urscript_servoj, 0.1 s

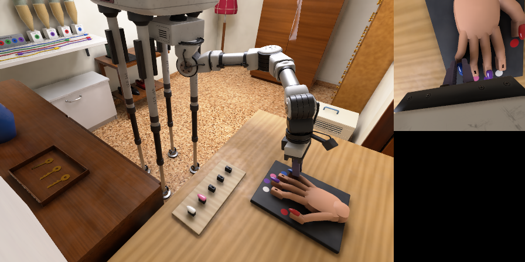R joints -29 101 94 84 92 80 -62, 863 -125 854, 27 2 -96, 11 -99 1, 14. Torso joints 526. Base. Camera 926 -665 1353, -54 57 -62, 72 70 2
servoj([-0.5090, 1.7683, 1.6343, 1.4656, 1.6053, 1.3920, -1.0842])
rq_move(223)
set_torso([0.526])
set_base([0.000, 0.000, 0.0000])

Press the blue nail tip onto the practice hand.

servoj([-0.5045, 1.7497, 1.6531, 1.4606, 1.6151, 1.3804, -1.0839])
rq_move(255)
set_torso([0.525])
